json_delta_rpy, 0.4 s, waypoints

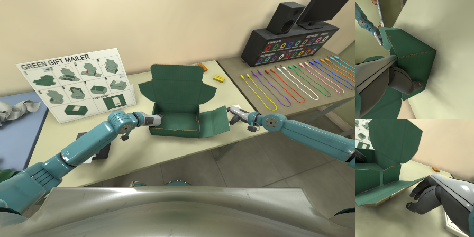R 464 -235 29, 1 50 -86, 94 28 17, 18, tips 15 30 124, 21 63 126, 4 63 125. L 483 122 35, 73 7 -68, 3 99 14, 3, tips 18 -35 124, 23 -54 125, 5 -54 122. Base. Head 0 57. Camera 131 -1 566, 54 0 -84, 0 -100 0

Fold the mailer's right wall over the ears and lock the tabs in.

{"right": {"position": {"x": 10.5, "y": 41.4, "z": 37.6}, "rotation": {"roll": -0.6, "pitch": -4.4, "yaw": 8.1}, "thumb": {"thumb_x": 0.1, "thumb_y": -0.2, "thumb_z": 0.0}, "index": {"index_x": 1.0, "index_y": 1.5, "index_z": -1.0}, "middle": {"middle_x": 0.0, "middle_y": 0.5, "middle_z": 0.0}}, "left": {"position": {"x": 0.2, "y": 1.2, "z": -14.3}, "rotation": {"roll": 6.6, "pitch": -0.2, "yaw": 0.9}, "grip": 0.00, "thumb": {"thumb_x": 0.6, "thumb_y": -29.0, "thumb_z": -13.0}, "index": {"index_x": -3.1, "index_y": 17.5, "index_z": -7.9}, "middle": {"middle_x": 0.0, "middle_y": 4.2, "middle_z": -1.5}}}
